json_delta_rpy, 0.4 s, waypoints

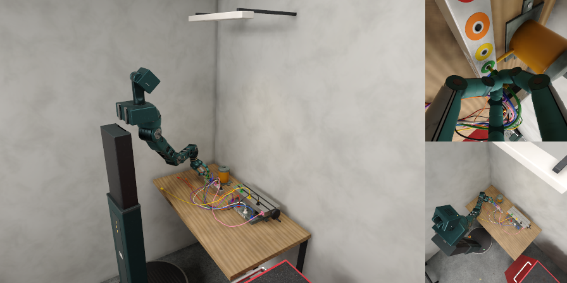R 589 118 921, 44 -57 -69, 43 -54 72, 0, tips 0 1 144, 9 5 150, -10 6 150. Base. Camera -559 -1319 1940, 59 71 -37, 77 -64 2

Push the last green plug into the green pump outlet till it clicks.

{"arm": {"position": {"x": -0.3, "y": -0.6, "z": -8.6}, "grip": 0.29, "thumb": {"thumb_x": 0.0, "thumb_y": 18.6, "thumb_z": -16.6}, "index": {"index_x": -39.0, "index_y": -22.0, "index_z": -41.1}, "middle": {"middle_x": 38.8, "middle_y": -21.9, "middle_z": -40.1}}}
